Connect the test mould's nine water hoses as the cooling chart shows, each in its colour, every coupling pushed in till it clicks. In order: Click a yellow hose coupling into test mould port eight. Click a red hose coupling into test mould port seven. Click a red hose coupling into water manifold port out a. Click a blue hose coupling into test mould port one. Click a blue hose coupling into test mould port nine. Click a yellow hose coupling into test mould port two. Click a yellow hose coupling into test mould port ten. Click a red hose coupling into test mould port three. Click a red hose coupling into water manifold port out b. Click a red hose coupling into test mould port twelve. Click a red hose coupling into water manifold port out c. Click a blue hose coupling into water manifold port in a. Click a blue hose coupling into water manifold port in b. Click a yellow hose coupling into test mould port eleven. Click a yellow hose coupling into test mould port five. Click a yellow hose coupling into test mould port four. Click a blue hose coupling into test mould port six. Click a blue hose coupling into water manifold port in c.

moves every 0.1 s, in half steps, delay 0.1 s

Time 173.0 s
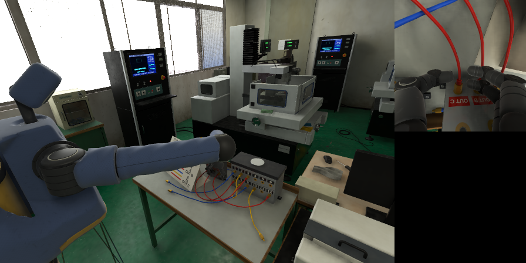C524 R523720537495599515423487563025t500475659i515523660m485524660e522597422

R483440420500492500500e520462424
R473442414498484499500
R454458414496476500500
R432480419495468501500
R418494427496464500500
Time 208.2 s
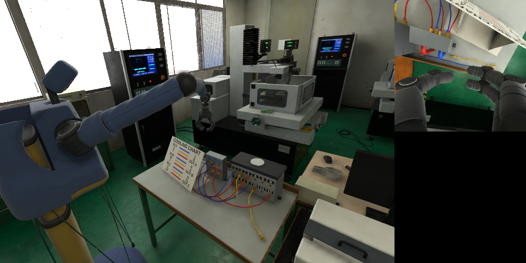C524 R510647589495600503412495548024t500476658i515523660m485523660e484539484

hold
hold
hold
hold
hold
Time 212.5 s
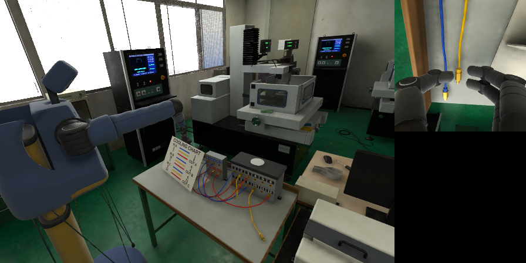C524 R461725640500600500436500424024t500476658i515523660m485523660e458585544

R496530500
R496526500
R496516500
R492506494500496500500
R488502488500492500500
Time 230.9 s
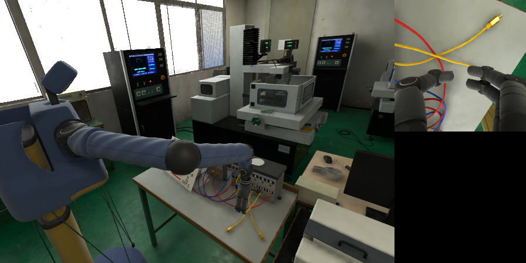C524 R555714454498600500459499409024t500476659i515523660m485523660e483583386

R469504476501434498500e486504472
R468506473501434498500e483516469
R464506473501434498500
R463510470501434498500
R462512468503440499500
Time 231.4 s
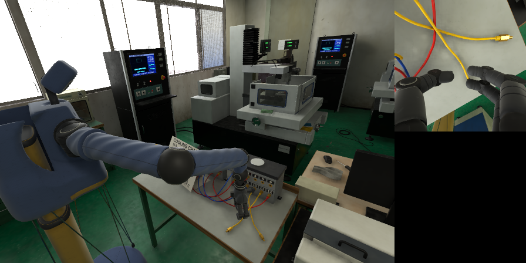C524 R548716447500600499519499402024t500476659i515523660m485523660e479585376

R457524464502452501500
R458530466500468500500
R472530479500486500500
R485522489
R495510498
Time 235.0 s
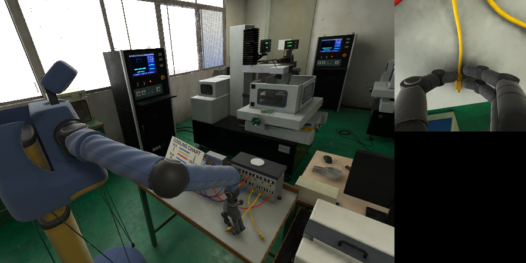C524 R537734438500600500556500417009t500483659i515514660m485515660e474590369

Ri500495500m500501500
Ri500495500
Rt500504498i500499499m500497499
Rm500496499
R497494501i500500499
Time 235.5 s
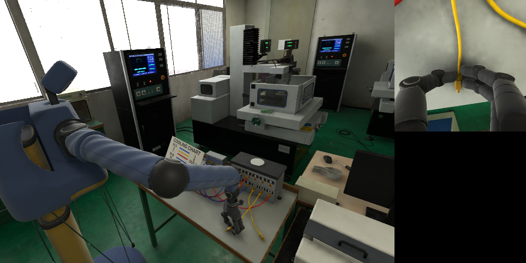C524 R537734438500600500556500417006t500483658i515509660m485514660e474590369

R497484501t500503499
R498470499500502500500t500503499
R498448499500510500500i500498499m500497499e498486490
R497428501500520500500t500504499m500496499
R497416501499540502500t500504498i500497498m500496498
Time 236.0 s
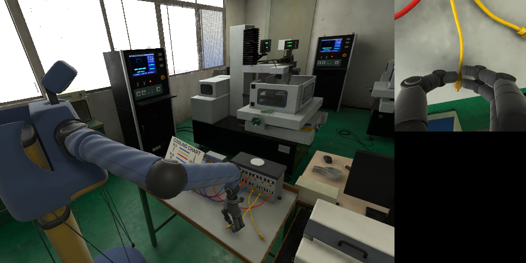C524 R537727438500600500551500414005t500484658i515510660m485513660e473589367

R497416501499560502500t500505498i500496498m500495498
R499420502499570502500t500506497m500494497
R501428503498572504500i500496498
R506434507498572504500t500507497m500493497
R510440511499570502500t500507496i500497498
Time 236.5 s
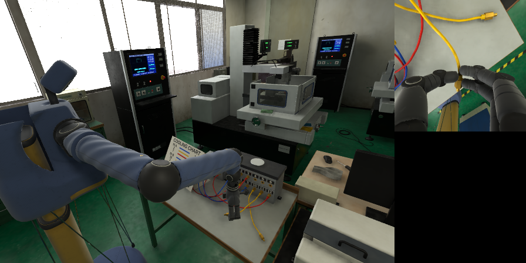C524 R538707438499600501498501400003t500485659i515507659m485514661e469586362

R517448516499570502500t500508496i500497498m500492496e513486519
R522454520499570502500i500496498m500491496e519484526
R527462527499570502500e524484535
R530472531499570502500t500509495i500495498
R534480532500572500500t500510494m500490495
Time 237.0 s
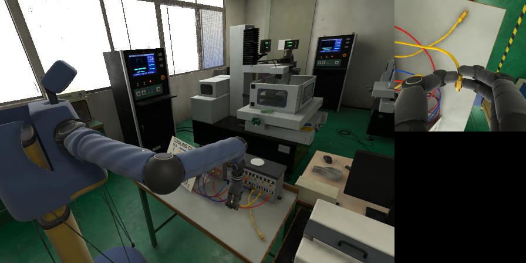C524 R544696444498600502438500421002t500485659i515506659m485514661e472583366

R536486533500572500500
R536492533500570500500t500511493i500494496m500489494
R537494536500570500500
R537496536501570498500e526498544
R538494537501570498500t500512493i500493496m500487494e526494546
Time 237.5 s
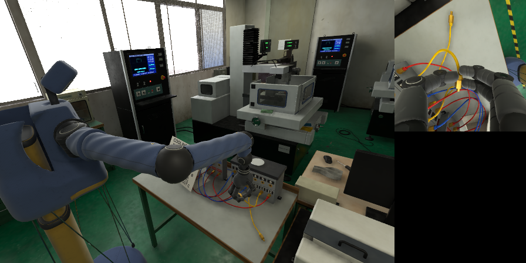C524 R554694453499600503403499475002t500485659i515506659m485514661e478582376

R540494537503570499500
R543494541501572498500t500513492i500492496
R546494544501572498500t500514491m500486493
R551498549501570498500
R558504556501564498500t500515490i500491495m500485492
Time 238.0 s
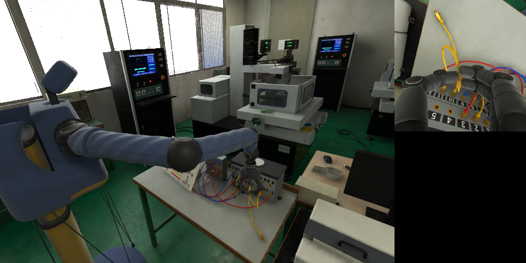C524 R566694463501600504408499539001t500486660i515506659m485513661e485581389

R566512564501554498500e538510598
R559524563502532496500
R548532554
R531530538
R518518523499500497500
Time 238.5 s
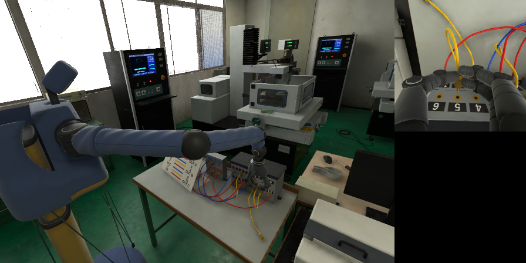C524 R582700479502600504425499566001t500485660i515505659m485513661e493584412

R507506510
Rt500516490
hold
hold
hold
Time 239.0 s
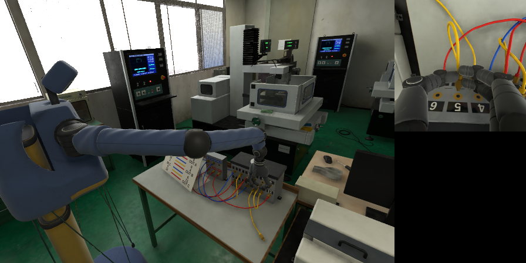C524 R584702481503600504425500566001t500486660i515505659m485513662e494586417

R497496501
R498492504501496498500
R500490504
R502490505500496500500
R504494506500496500500
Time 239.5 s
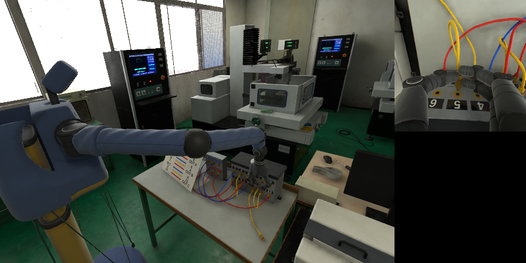C524 R585701482504600504424500565001t500486660i515505659m485513662e494586417

R505496509
R504496506
R501496507
R500496504
R501496507
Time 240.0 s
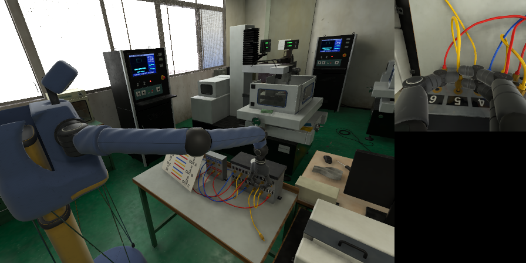C524 R586701483504600504423500564001t500486660i515505659m485513662e495586420

R503494508
R504496511
R506496511
R508494512
R508494512
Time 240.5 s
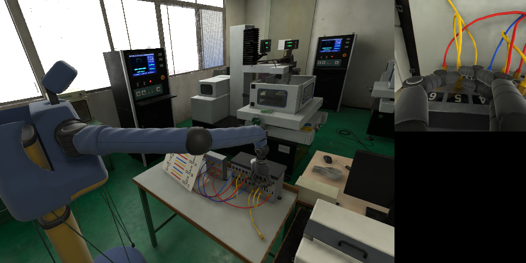C524 R588702485503600504423500564001t500486660i515505659m485514662e495587424

R507494514
R508494517
R512494518t500516489i500490494m500484491
R513494519
R512494518
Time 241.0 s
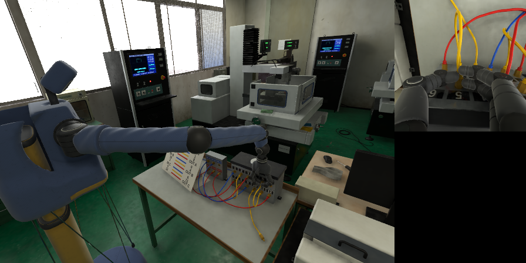C524 R589702486503600504423500564001t500486660i515505659m485514662e496587427

R514494522
R497496501
R495496502
hold
hold
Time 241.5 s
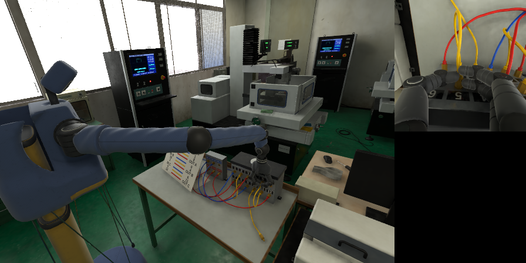C524 R589702486504600504423500564001t500486660i515505659m485514661e496587427

R499494508500498500500
hold
R496494505
R493494501
R492494499
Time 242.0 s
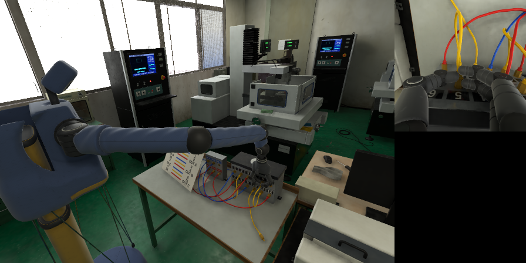C524 R589702486504600504423500564001t500486660i515505659m485514661e496587426

hold
hold
hold
R496494500
hold
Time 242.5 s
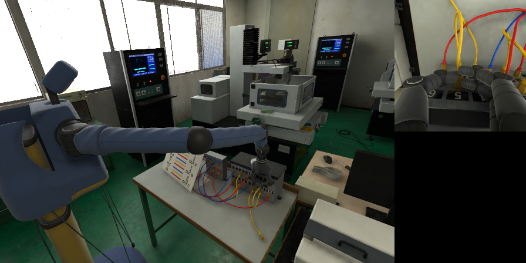C524 R589702486503600504423500564001t500486660i515505659m485513661e496587425

hold
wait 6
Rt500511492i500496497m500489494
Rt500500498i500508500m500500497
Rt500491499i500516501m500508499
Rt500489500i500516501m500510499
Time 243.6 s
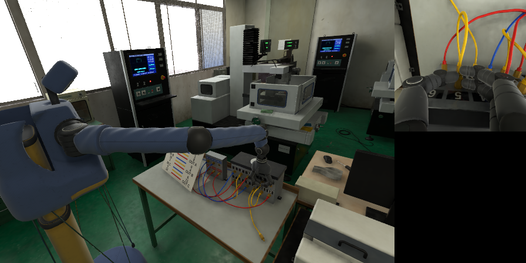C524 R589701486503600504423500563004t500485660i515509659m485514661e496587426

Rt500490500i500513501m500510500
Rt500496499i500505500m500504500
hold
hold
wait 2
R488496493
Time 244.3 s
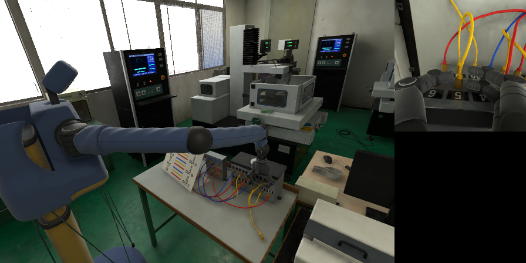C524 R589701486503600504423500563025t500475658i515523660m485523660e496587426

R478494481
R468488468
R461480459
R456464446500506500500
R453452433500516500500
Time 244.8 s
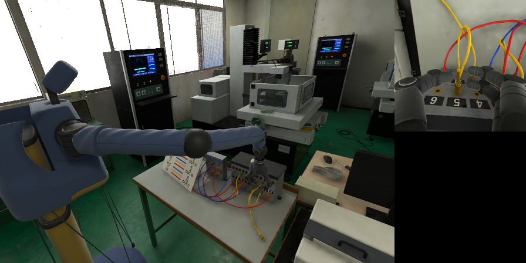C524 R583700480504600504423501563025t500475658i515523660m485523660e494586415

R461460426501536503500
R472480424500554504500e482494451
R484498427498566504500e487490466
R491502437499568502500e490498474
R493506442499568502500e491510476
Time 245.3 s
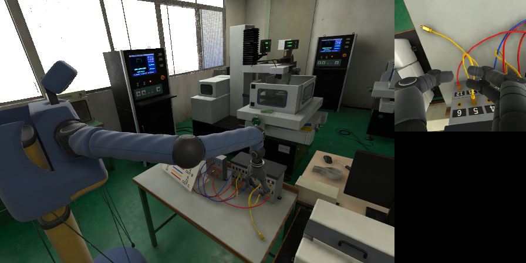C524 R576693462504600503450500587025t500475658i515523660m485523660e487582395

R492506444499568502500
R489508445498568504500
R492502448501568503500
R492506448501568503500
R494508449499566502500
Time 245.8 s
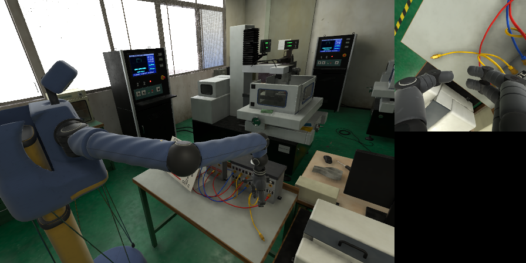C524 R574696446503600500511500599025t500475658i515523660m485523660e484585387

R492514448499566502500e493512490
R493518451500568500500e495508487
R493526456502568501500
R492536459502568501500
R492552464502568501500
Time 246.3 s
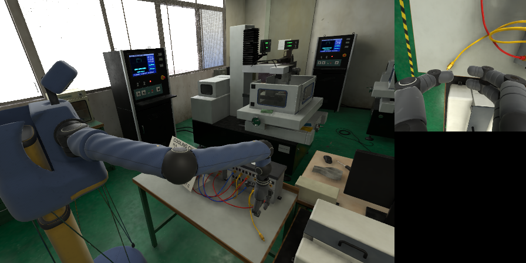C524 R574701434501600499567500574025t500475659i515523660m485523660e481588381

R494560473502566501500
R496572485500554500500
R496576494500538500500
R496562498501520498500
R496540500
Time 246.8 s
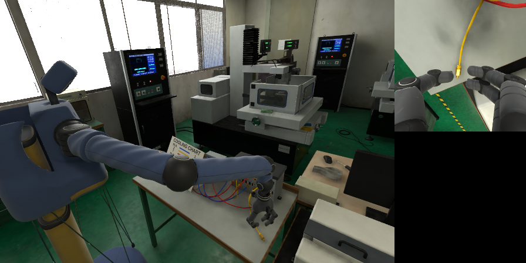C524 R573719428499600500595501531025t500475658i515523660m485523660e481595382

R496516500
hold
hold
R497496501500500500500
hold
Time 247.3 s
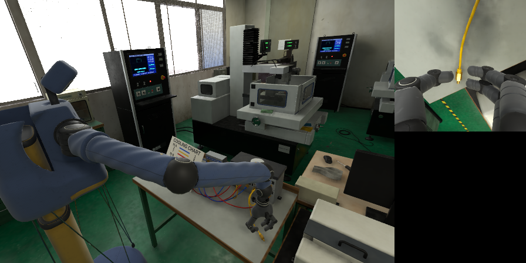C524 R573725427500600500596500528025t500475658i515523660m485523660e481597382

hold
hold
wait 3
R496494498
hold
hold
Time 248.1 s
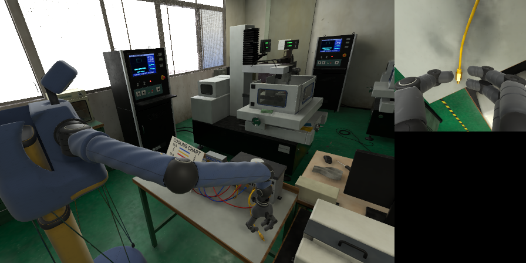C524 R573725427500600500596500528025t500475658i515523660m485523660e481597382

hold
R496508500500502500500e508506517
R495520498500504500500e509506519
R495530498500504500500e507518518
R495532498500504500500e508520521
R496528498
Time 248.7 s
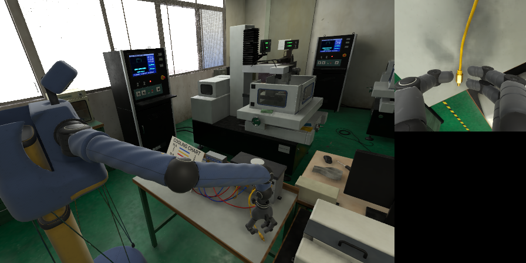C524 R573729427500600500597500526025t500475658i515523660m485523660e482598383

R498516499
hold
R496498500
hold
hold
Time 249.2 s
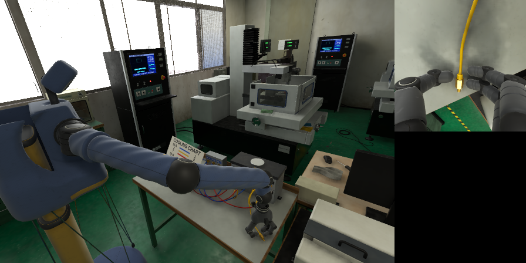C524 R572734427500600500597500525025t500475658i515523660m485523660e482600385

Rt500505500i500496500m500496500
Rt500506500i500495500m500495500
Rm500495500
Rt500503500i500495500m500495500
Rt500502500i500495500m500495500
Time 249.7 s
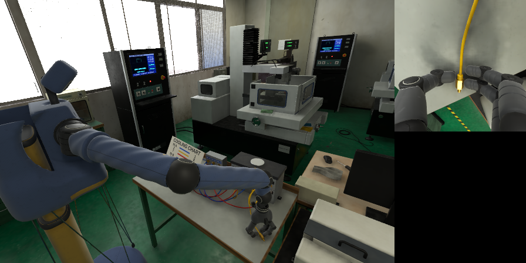C524 R572734427500600500597500525015t500481658i515519660m485518660e482600385

Rt500503500i500495500m500495500
Rt500503500i500495500m500495500
Rt500504500i500495500m500495500
Rt500499500i500495500m500500499
Ri500495500m500501499
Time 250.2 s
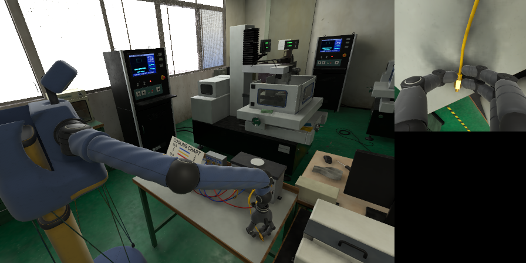C524 R572734427500600500597500525006t500484659i515511660m485513661e482600385

Ri500495500
Ri500495500
Ri500495500
Rt500504498i500498498m500498499
R497494501t500505498i500498498m500497499
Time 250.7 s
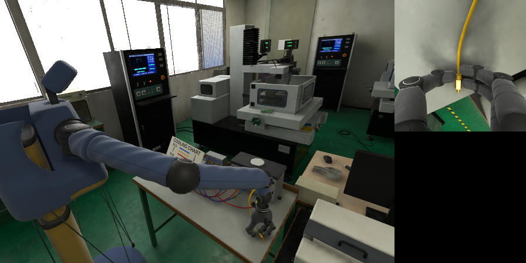C524 R572734427500600500597500525006t500481659i515506661m485514660e482600385

R497484501
R496472500
R489452504t500504498i500497498m500497499
R478436510500498500500
R457430527500488500500t500505498i500496498m500496498
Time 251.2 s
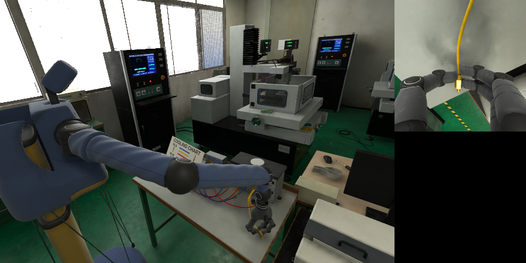C524 R571727427500600500597500525004t500484658i515507660m485514660e481598382

R436428542500476500500
R434426556500464500500t500506497i500495497m500495497
R447422562499454502500t500506497i500494497
R461426564499442502500t500507497m500494498
R473432562499434502500i500494496m500494497e513476519
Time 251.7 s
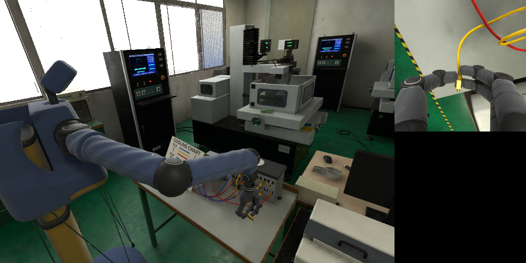C524 R558708439501600500585499552003t500484658i515507661m485514660e477592373

R483438558497432501500t500508496i500493496m500493497
R490444557497432501500i500492495m500492496
R495456557498432499500t500509495
R501462557500432500500i500491495
R506472551500432500500t500510495m500491496e521476542
